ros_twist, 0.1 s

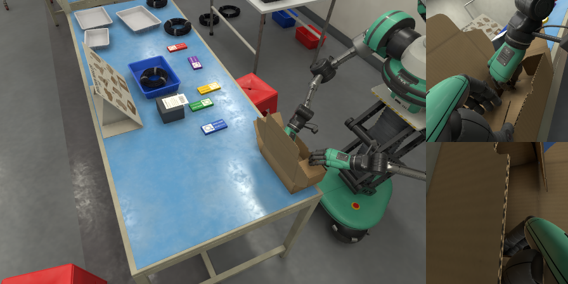R 612 -69 769, 53 -28 -80, 49 87 1, 0, tips 14 40 125, 20 53 124, 4 52 125, -12 51 121, -28 50 110. L 500 89 839, 19 -36 -91, -61 69 -39, 32, tips 24 -34 121, 21 -81 126, 4 -82 125, -12 -83 122, -27 -86 109. Base. Camera 1191 568 1794, -26 -59 -76, -92 39 1

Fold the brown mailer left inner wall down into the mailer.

right_twist: {linear: {x: 0.000, y: 0.000, z: 0.000}, angular: {x: 0.00, y: 0.00, z: 0.00}}
right_gripper: {position: 0.000}
right_thumb: {thumb_x: 0.000, thumb_y: 0.000, thumb_z: 0.000}
right_index: {index_x: 0.000, index_y: 0.000, index_z: 0.000}
right_middle: {middle_x: 0.000, middle_y: 0.000, middle_z: 0.000}
right_ring: {ring_x: 0.000, ring_y: 0.000, ring_z: 0.000}
right_little: {little_x: 0.000, little_y: 0.000, little_z: 0.000}
left_twist: {linear: {x: 0.004, y: 0.020, z: -0.002}, angular: {x: 0.33, y: -0.02, z: -0.13}}
left_gripper: {position: 0.085}
left_thumb: {thumb_x: -0.016, thumb_y: -0.024, thumb_z: 0.006}
left_index: {index_x: 0.000, index_y: 0.028, index_z: 0.000}
left_middle: {middle_x: 0.010, middle_y: 0.030, middle_z: -0.002}
left_ring: {ring_x: 0.000, ring_y: 0.035, ring_z: 0.000}
left_little: {little_x: 0.000, little_y: -0.015, little_z: 0.001}
cmd_vel: {linear: {x: 0.000, y: 0.000}, angular: {z: 0.00}}
